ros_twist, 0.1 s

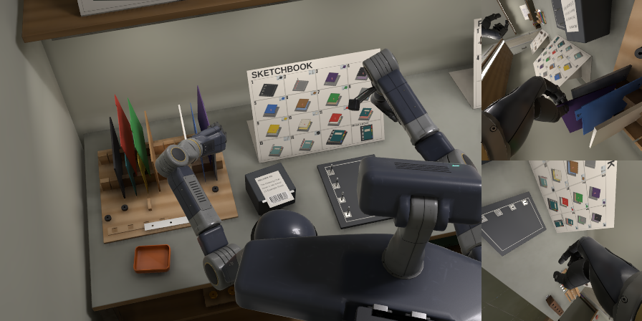R 630 1 290, -10 -65 -75, 73 47 -50, 9, tips 15 30 124, 15 64 126, 6 44 74, -10 40 66, -21 39 60. L 569 515 184, 84 34 -43, -34 94 8, 0, tips 18 -42 124, 23 -55 123, 7 -54 125, -10 -41 66, -21 -39 60. Base. Camera -486 124 1422, 61 18 -77, 23 -97 -4

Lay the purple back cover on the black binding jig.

right_twist: {linear: {x: 0.000, y: 0.000, z: 0.000}, angular: {x: 0.00, y: 0.00, z: 0.00}}
right_gripper: {position: 0.009}
right_thumb: {thumb_x: 0.000, thumb_y: 0.000, thumb_z: 0.000}
right_index: {index_x: 0.000, index_y: 0.000, index_z: 0.000}
right_middle: {middle_x: 0.000, middle_y: 0.000, middle_z: 0.000}
right_ring: {ring_x: 0.000, ring_y: 0.000, ring_z: 0.000}
right_little: {little_x: 0.000, little_y: 0.000, little_z: 0.000}
left_twist: {linear: {x: -0.003, y: -0.001, z: 0.123}, angular: {x: 0.00, y: 0.00, z: 0.00}}
left_gripper: {position: 0.000}
left_thumb: {thumb_x: 0.000, thumb_y: 0.000, thumb_z: 0.000}
left_index: {index_x: 0.000, index_y: 0.000, index_z: 0.000}
left_middle: {middle_x: 0.000, middle_y: 0.000, middle_z: 0.000}
left_ring: {ring_x: 0.000, ring_y: 0.000, ring_z: 0.000}
left_little: {little_x: 0.000, little_y: 0.000, little_z: 0.000}
cmd_vel: {linear: {x: 0.000, y: 0.000}, angular: {z: 0.00}}
